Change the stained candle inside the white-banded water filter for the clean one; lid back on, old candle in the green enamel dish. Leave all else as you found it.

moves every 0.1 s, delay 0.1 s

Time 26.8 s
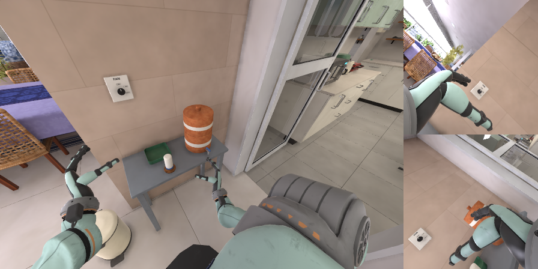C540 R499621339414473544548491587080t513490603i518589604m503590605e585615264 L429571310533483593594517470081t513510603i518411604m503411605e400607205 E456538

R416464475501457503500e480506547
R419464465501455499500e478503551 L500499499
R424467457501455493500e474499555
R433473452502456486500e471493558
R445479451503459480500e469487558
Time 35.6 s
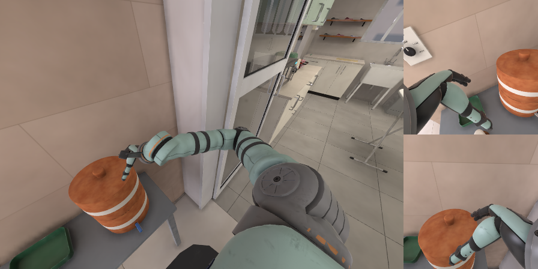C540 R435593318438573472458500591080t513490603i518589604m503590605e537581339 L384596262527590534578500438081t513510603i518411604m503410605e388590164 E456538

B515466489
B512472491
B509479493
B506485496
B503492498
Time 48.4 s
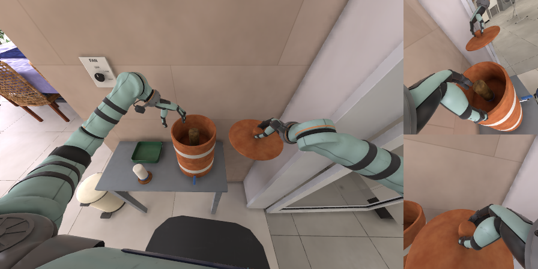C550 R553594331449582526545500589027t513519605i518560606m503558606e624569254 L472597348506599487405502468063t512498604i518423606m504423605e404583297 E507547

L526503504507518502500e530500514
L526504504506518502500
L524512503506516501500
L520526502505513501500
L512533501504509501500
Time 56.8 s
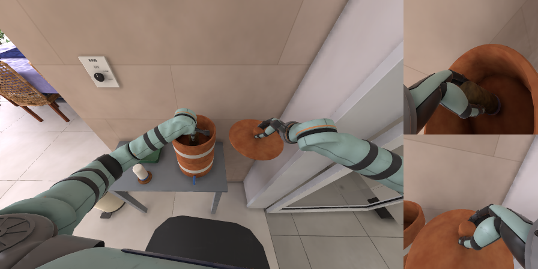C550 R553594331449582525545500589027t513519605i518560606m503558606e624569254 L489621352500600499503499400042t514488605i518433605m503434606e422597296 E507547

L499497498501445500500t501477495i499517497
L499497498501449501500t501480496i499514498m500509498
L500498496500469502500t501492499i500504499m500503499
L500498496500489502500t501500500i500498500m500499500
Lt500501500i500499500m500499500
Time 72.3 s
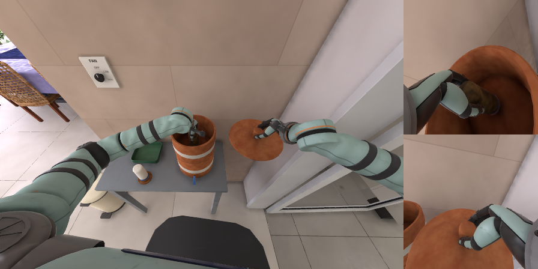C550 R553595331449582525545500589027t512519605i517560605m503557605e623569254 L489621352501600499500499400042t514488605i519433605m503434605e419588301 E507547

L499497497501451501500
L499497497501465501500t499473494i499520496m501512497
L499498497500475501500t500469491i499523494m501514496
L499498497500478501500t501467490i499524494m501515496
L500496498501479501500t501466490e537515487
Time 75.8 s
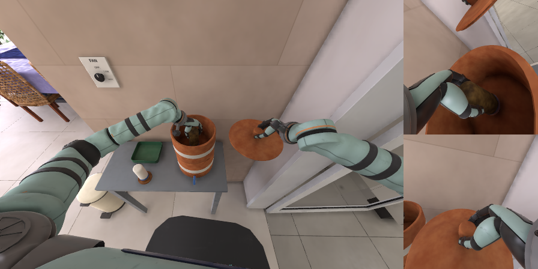C550 R553594331449582525545500589027t513519605i517560605m504557605e624569254 L489620352499600500423499436041t512487604i519434605m503434605e409584299 E507547

L499498498500445500500t505464488i498525494m501516496
L499498498501445500500t504469491i498522495m501514496e530517502
L499498498501445500500t503473493i499520496m501512497
L499498498501445500500t502476494i499518497
L499497498501446501500t502478495i499517497m501511497
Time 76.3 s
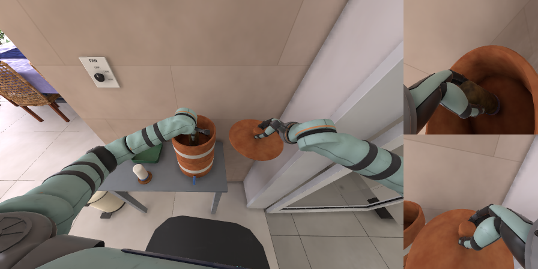C550 R553594331449582525545500589027t513519605i517560605m504557605e624569254 L489620352501600499516499401042t514488605i518433605m503434606e425593299 E507547

L499497498500450501500
L500496499501454501500t502473493i499519496m500512497e572525478
L500496498501468502500t502468491i499522495m500513497e562519476
L500497496500486502500t502464488i499524493m501514496e533508485
L499496496t502463488i500525493
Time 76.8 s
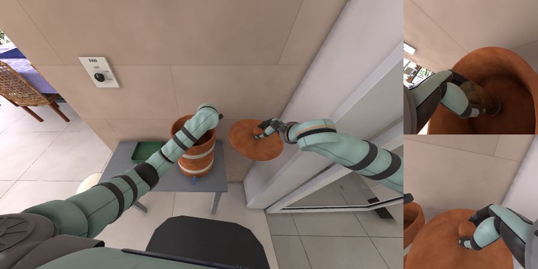C550 R553594331449582525545500589027t513519605i517560605m504557605e623569254 L489619353501600500574499433042t515489604i517434605m503435605e453603290 E507547

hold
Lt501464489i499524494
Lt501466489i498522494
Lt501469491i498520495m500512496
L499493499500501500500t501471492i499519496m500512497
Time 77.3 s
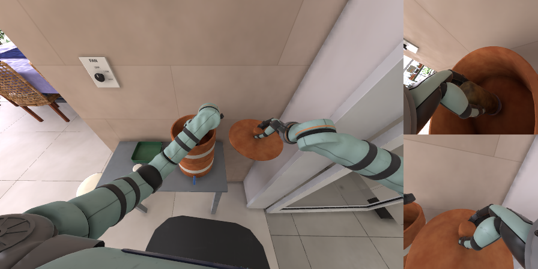C550 R553594331449582525545500589027t513519605i517560605m504557605e624569254 L489619352500600500574500433042t514489604i518434605m503435605e454603290 E507547

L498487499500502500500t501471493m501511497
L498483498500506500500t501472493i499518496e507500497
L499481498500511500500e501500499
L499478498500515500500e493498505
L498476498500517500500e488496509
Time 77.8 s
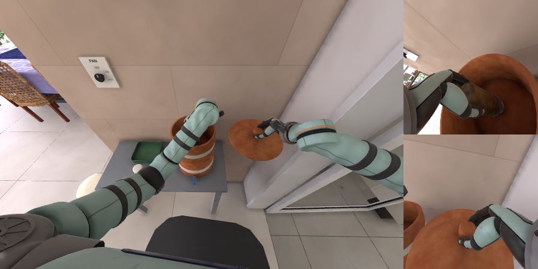C550 R553595331449582525545500589027t513519605i517560605m504557605e623569254 L489611352500600500562500422042t513489604i518435605m503434605e455603289 E507547

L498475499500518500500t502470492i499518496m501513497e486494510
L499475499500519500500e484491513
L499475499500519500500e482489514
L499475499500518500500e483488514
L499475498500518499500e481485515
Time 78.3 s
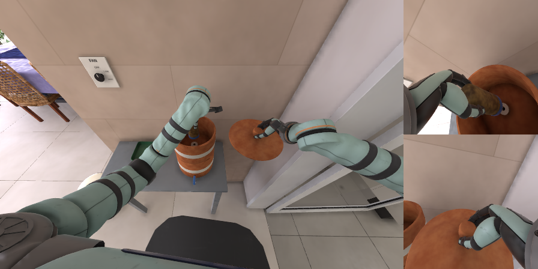C550 R553594331449582525545500589027t513519605i517560605m504557605e623569254 L489600352500600500535500406042t513489604i518435605m503434606e449600294 E507547

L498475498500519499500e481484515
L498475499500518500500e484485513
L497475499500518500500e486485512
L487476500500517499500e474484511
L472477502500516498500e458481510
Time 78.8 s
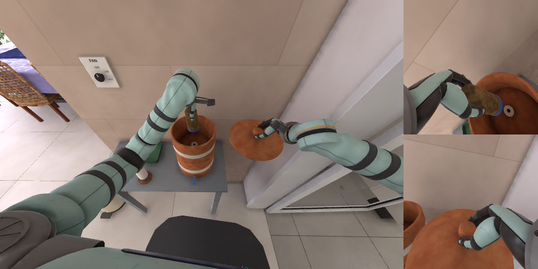C550 R553595331449582525545500589027t513519605i517560605m504557605e623569254 L488587353500600500500500400042t513489604i518435605m503434606e440593301 E507547

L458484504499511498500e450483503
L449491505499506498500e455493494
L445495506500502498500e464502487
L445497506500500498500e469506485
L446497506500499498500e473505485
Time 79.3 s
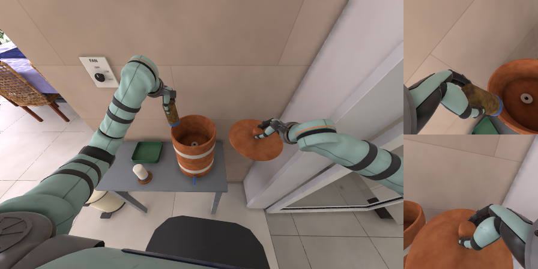C550 R553594331449582525545500589027t513519605i517560605m504557605e624569254 L462582357504600500485500401042t513489604i518435605m503434606e414588299 E507547

L446498506499499498500e476504485
L446502506500499498500e480506484
L448508506500498497500e484510482
L453520506501495494500e490518479
L461531505502493491500e497525475
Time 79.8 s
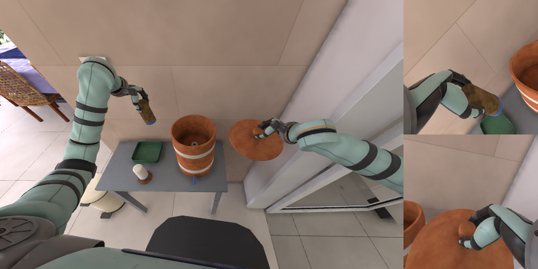C550 R553594331449582525545500589027t513519605i517560605m504557605e624569254 L436585361510600499488501401042t513489604i518435605m503434606e405591292 E507547

L471541504502491489500e505529473
L479547504502490488500e510530473
L484550504502489487500e513528473
L487552503502489487500e514525475
L487551503502489488500
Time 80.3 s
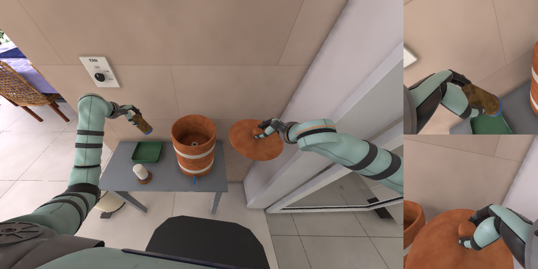C550 R553594331449582525545500589027t513519605i517560605m504557605e624569254 L422613365534594507508504400042t513489604i518435605m503434606e408608274 E507547

L487552503502488487500
L487551503503489487500
L487551503503489487500
L487551503502489487500
L488550503502489487500
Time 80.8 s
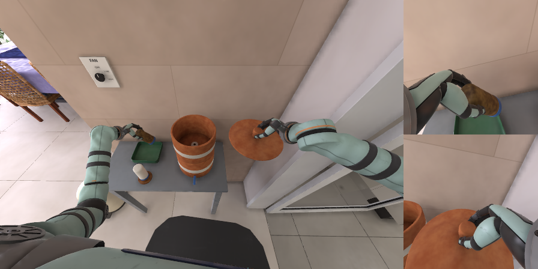C550 R553594332449582525545500589027t513519605i517560605m504557605e624569254 L415639368551584517527503404042t513489604i518435605m503434606e413615267 E507547

L491543502502490489500
L493533501502492492500
L497519500501495495500
hold
L502499499
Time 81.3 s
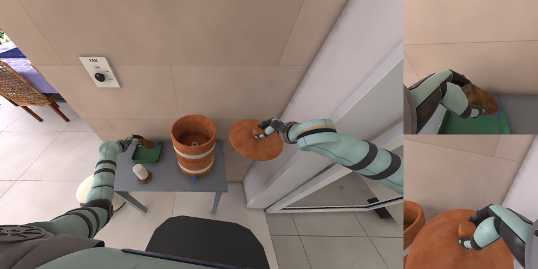C550 R553594331449582525545500589027t513519605i517560605m504557605e624569254 L411657370561575527540500408042t513489604i518435605m503434606e416616267 E507547

Rt504523493
hold
L500497499
hold
L501497500
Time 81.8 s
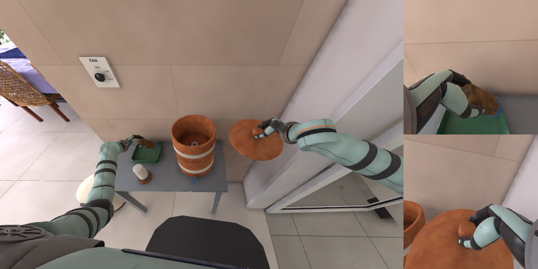C550 R553594332449582525545500589027t513519605i517560605m504557605e624569254 L411657370561575527540500408042t513489604i518435605m503434606e416616267 E507547

hold
hold
L499506498
L499516497
L499520496
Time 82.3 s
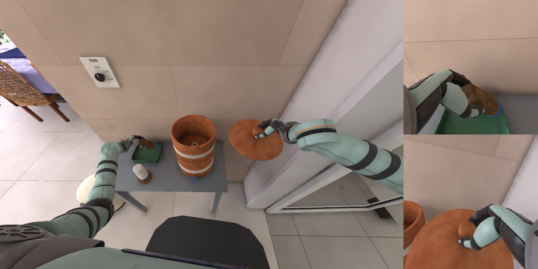C550 R553594332449582525545500589027t513519605i517560605m504557605e624569254 L412660370561575527540500408042t513489604i518435605m503434606e416616268 E507547

L498520496500500499500
L495517495
L492513494
L490511494
L490512494t500470492m500514496
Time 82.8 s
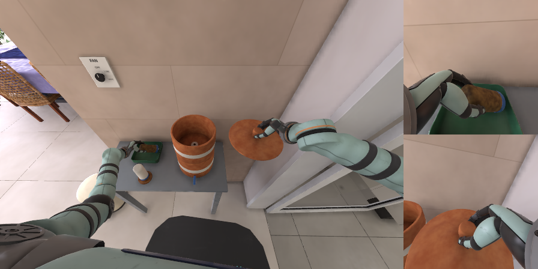C550 R553594332449582526545500589027t513519605i517560605m504557605e624569255 L408670368562574527540500408042t514489604i518435605m504434606e415614271 E507547

L491513494
L492513495
L494513496
L495512496t499477496i500513498m501510497
L497507497500501501500t500492499i500505500m500504499
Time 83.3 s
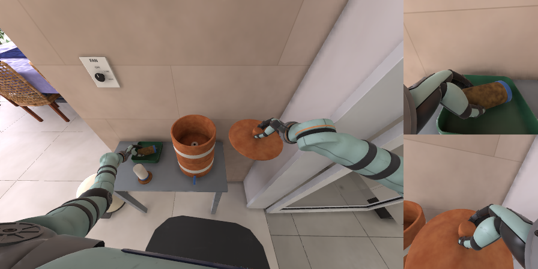C550 R553594332449582525545500589027t513519605i517560605m504557605e624569254 L404677366562573527540500408042t514489604i517435605m503434606e414611276 E507547

Lt500501500i500499500m500499500
L500499499m500498500
Lt500501500i500498500m500498500
Lt500501500i500498500m500498500
Lt500505499i500494500m500495499
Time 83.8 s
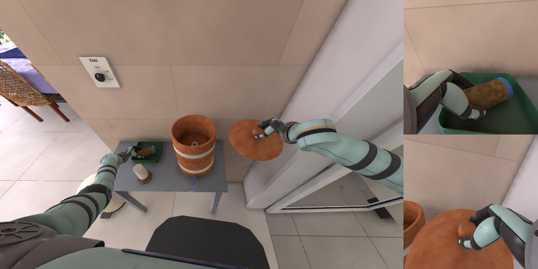C550 R553594332449582525545500589027t513519605i517560605m504557605e624569254 L404678366562574527539500408048t514492605i517432605m503431606e413610277 E507547

Lt499510499i500489500m500491499
Lt499509500i500490500m500491499
Lt499505500
hold
L500498498t500499500
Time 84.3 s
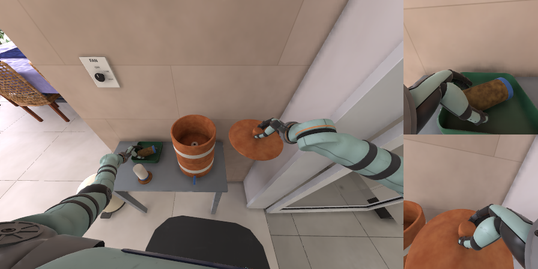C550 R553594332449582525545500589027t513519605i517560605m504557605e624569254 L404678366562574527539500408067t513501604i517421605m503422605e413610277 E507547

hold
L500498498
Rt502523494m500491497
hold
hold
L500486499
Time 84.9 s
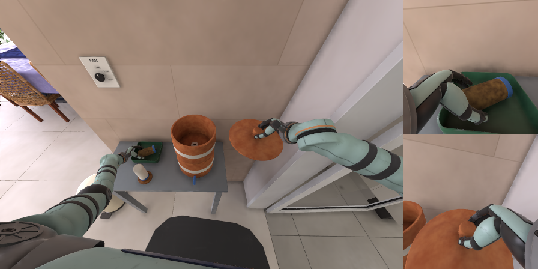C550 R553594332449582525545500589027t512519605i517560605m503557606e624569254 L404678366562574527539500408067t513500604i517421605m503421605e413610277 E507547

L500472498499499501500
L501463495497498504500e502516471
L503457493496496507500e503514473
L505452492494495509500e503510478
L506450491492494511500e505507486
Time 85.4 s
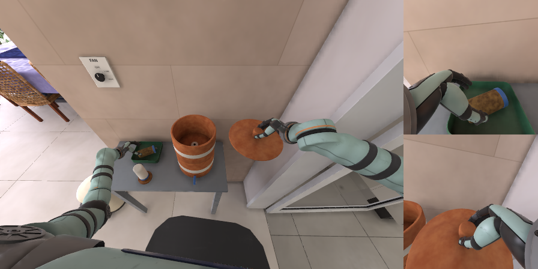C550 R553594332449582525545500589027t512519605i517560605m503557606e624569254 L404662364554580525543499410067t513500604i517421605m503421605e414617262 E507547

L506453489491493513500
L506459485491493513500
L509471478491493513500
L511483470491493513500
L513495462491493513500e514509479
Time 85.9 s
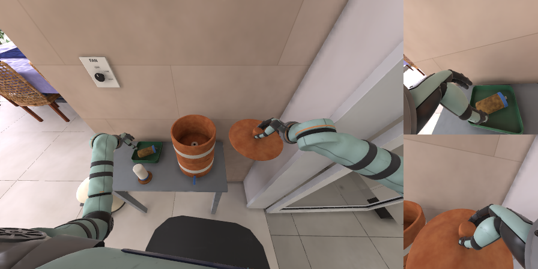C550 R553594332449582525545500589027t512519605i517560605m503557606e624569254 L407642355530594517556497417067t513500604i517421605m503421605e420621257 E507547

L515504457491493513500e508508472
L516508456490493513500e502505471
L516509457491493512500e500503473
Rt504523493 L512508465493494510500e499502479
L509506474494496507500e503502486
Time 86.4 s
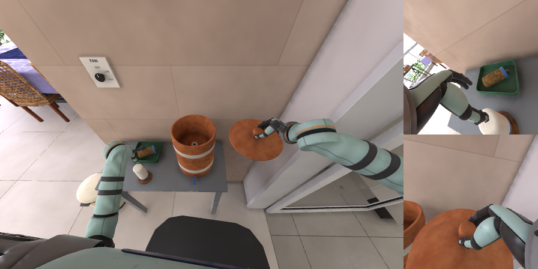C550 R553594332449582526545500589027t512519605i517560605m503557606e624569255 L414645335507600505566500425067t513500604i517421605m503421605e422624244 E507547

L504503485496498504500
L501500495
hold
hold
hold
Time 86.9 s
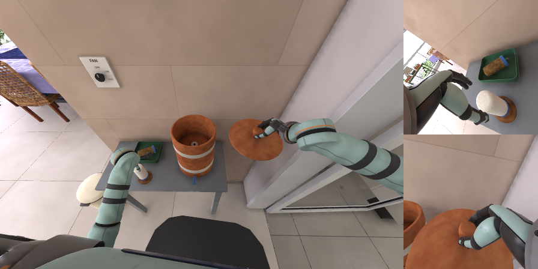C550 R553594332449582525545500589027t512519605i517560605m503557606e624569255 L416647328499600500569500428067t513500604i517421605m503421605e423624240 E507547

hold
L499500498
hold
hold
L499499499
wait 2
L499510500t500499500i500501500m501501500
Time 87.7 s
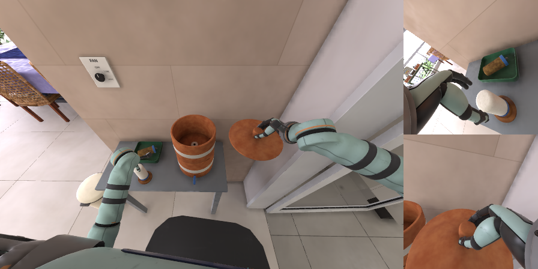C550 R553594332449582525545500589027t512519605i517560605m503557606e624569255 L416647328499600500569500428067t513500604i517421605m503421605e423624239 E507547

L499521501500501499500
L499524500
L499524499
L499522499
L499519499t500495500i500504500m500503500e494498499
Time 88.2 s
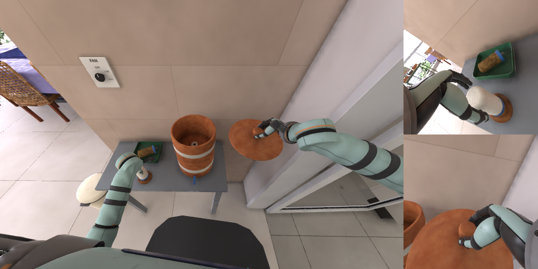C550 R553594332449582525545500589027t512519605i517560605m503557606e624569255 L416658329500600499569499427065t513499604i517422605m504422605e421624238 E507547

L499511499t500490500i500509500m500508500e495499500
Lt500486500i500513500m500512500e498500501
L500499499t500488500i500513500m500512500
Lt500496500i500502500m499500500
Lt501480497i500511499m500502499
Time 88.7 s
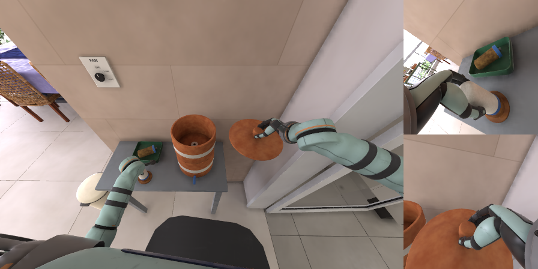C550 R553594332449582525545500589027t512519605i517560605m503557606e624569255 L416663329500600500569500427045t513490604i517433605m504433605e419623238 E507547

Lt503464490i500521496m500508498
Lt504458485i500528493m500513497
Li499528492
Lt505458483i499532490m500517496
hold
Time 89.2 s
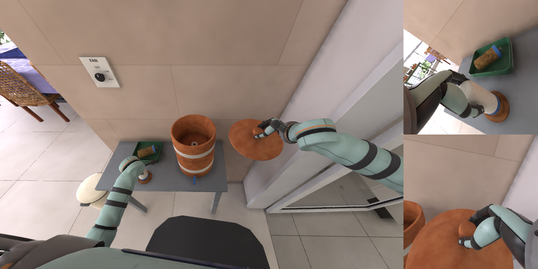C550 R553594332449582525545500589027t512519605i517560605m503557606e624569255 L416663329500600500569500427042t512486604i518432605m503432605e419623238 E507547

Lt506459483i499531491m501516496e496499501
L500498499t505461485i497528492m501514496e478493505
Lt505465488i496524494m500512497e460485510
Lt505469491i496522495m500511498e454479514
Lt505471492i498520496m500510498e454475519
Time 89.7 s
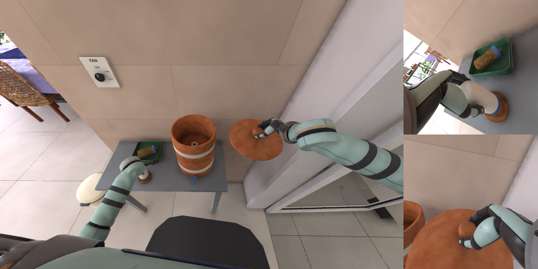C550 R553594332449582525545500589027t512519605i517560605m503557606e624569255 L416663329500600500569500427042t512487605i519433605m504433605e405618241 E507547

Lt504473493i499520496m500509498e457472523
Le461469526
Le466466529
L499496499t502471492i499521496e473467528
L499488499t503467490i499524495m501511498e483477517
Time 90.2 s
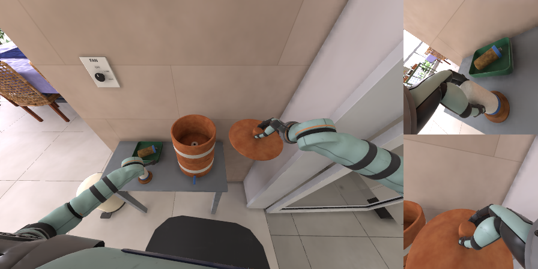C550 R553594332449582525545500589027t512519605i517560605m503557606e624569255 L416663329500600500569500427043t514487605i518432605m503433605e388605252 E507547

L500478499500501499500t503465488i499525493m501511497e490486507
L503469500500504500500t503464488i499526493m501512497e491488504
L506460501500507500500
L508451502500509500500t502465488i499525494
L509446503500510500500
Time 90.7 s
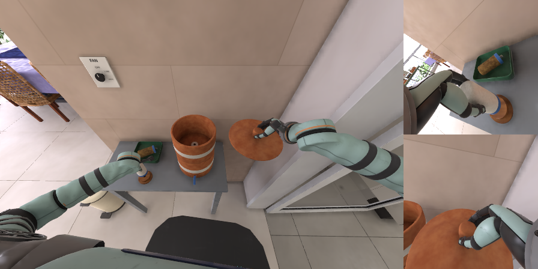C550 R553594332449582525545500589027t512519605i517560605m503557606e624569254 L417651329500600500565500424042t514487605i517433605m503433605e381595257 E507547

L510445503500511500500t502466489i499524494m500510497e489477513
L511445503500512500500
L510444503500512500500
L510443502500511500500t501467490i500523495m501510498
L511444502500511500500
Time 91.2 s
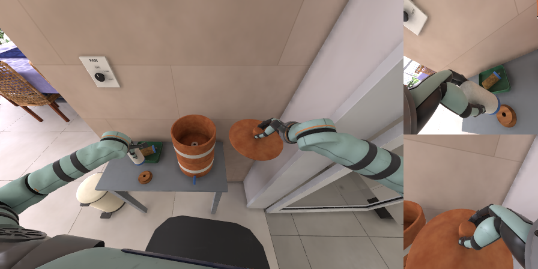C550 R553594332449582525545500589027t512519605i517560605m503557606e624569254 L423619331500600500545500411042t514487605i516433605m503433605e375580264 E507547

L514445504500512500500
L519447506500513500500
L525450508500513500500
L532457510500514500500
L539464513500514499500
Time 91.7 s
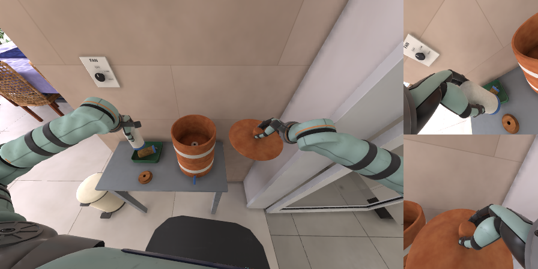C550 R553594332449582525545500589027t512519605i517560605m503557606e624569255 L432594334500600500526500403042t513487605i517432605m503433605e375568275 E507547

L546473514500514499500t502468491e530499542
L549482515500513500500e536505541
L551489516500513500500e540508538
L552494516501512499500e542510533
L552497515501511499500e545512529
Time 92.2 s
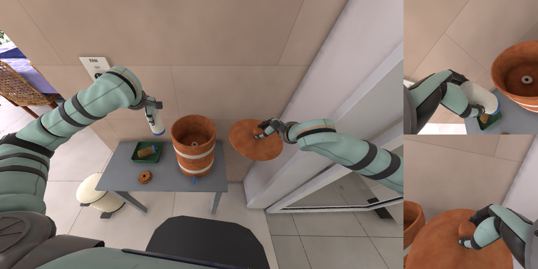C550 R553594331449582525545500589027t512519605i517560605m503557606e624569254 L460582343499600499498499400042t513487605i517433605m503433605e397568299 E507547

L551498515501511499500
L551501515501509499500
L546506513501505499500
L531516508501496499500
L516525504501487499500
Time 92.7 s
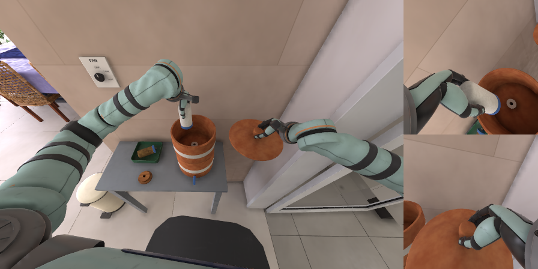C550 R553594331449582525545500589027t512519605i517560605m503557606e624569254 L485584351499600499484499401042t513488605i517433605m503433605e416571308 E507547

L505528501501483499500e515517498
L499526499501482499500
L498521498501485500500
L499515498501490500500
L499507498501494500500
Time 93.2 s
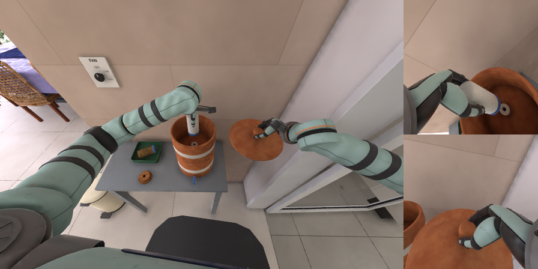C550 R553594331449582525545500589027t512519605i517560605m503557606e624569254 L489598352500600500511500401042t513488605i517433605m503433605e423577308 E507547

hold
hold
hold
Lt501469491i500522495m501509498
hold
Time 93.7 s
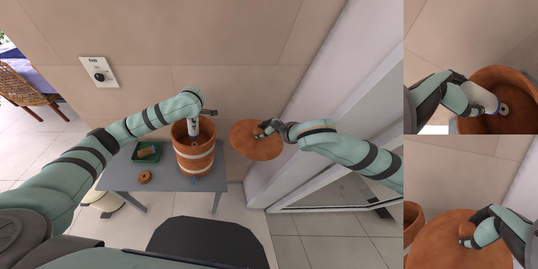C550 R553594331449582525545500589027t512519605i517560605m503557606e624569254 L489600352500600500517500401042t513488605i517433605m503433605e424578308 E507547

L498497498
Lt503468490i499523495m501510498
hold
Rt505523493
hold
